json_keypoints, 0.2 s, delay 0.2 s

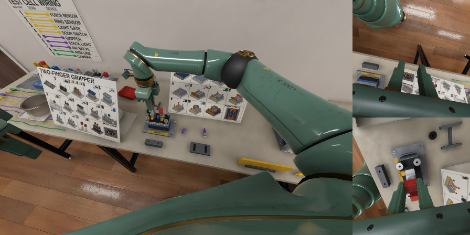R 505 -1 168, 0 -1 -100, 90 -43 1, 22. L 306 285 297, -1 0 -100, 43 90 -1, 25. Base. Camera 125 -18 555, 59 -15 -80, -25 -97 0
{"right": {"points": [504.5, -0.1, 288.3, 486.3, 7.9, 168.2, 523.8, -9.9, 168.5]}, "left": {"points": [306.6, 285.2, 416.8, 315.5, 305.4, 296.7, 296.0, 264.3, 296.9]}, "base": [0.0, 0.0, 0.000]}

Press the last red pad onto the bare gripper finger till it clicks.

{"right": {"points": [503.8, -1.4, 280.1, 495.0, 2.0, 160.0, 513.5, -6.6, 160.1]}, "left": {"points": [306.7, 285.1, 416.8, 315.6, 305.4, 296.7, 296.2, 264.3, 296.9]}, "base": [0.0, -0.1, 0.000]}
